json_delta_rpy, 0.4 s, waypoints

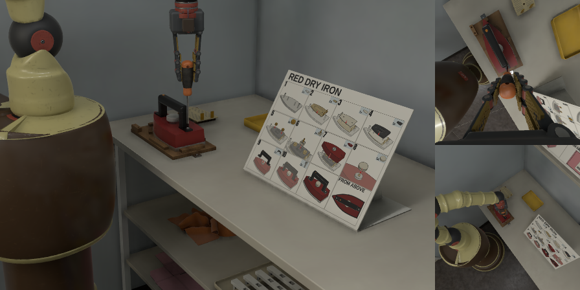R 435 -95 238, 0 0 -100, 83 -55 0, 31. Base. Camera -667 -1412 701, 63 68 -37, 74 -68 1

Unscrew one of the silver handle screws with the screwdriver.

{"arm": {"position": {"x": 3.3, "y": 0.4, "z": -2.4}, "rotation": {"roll": 0.0, "pitch": 0.1, "yaw": 43.5}, "grip": 0.16}, "base": {"forward": 0.6, "left": -0.4, "turn_left": 0.0}}
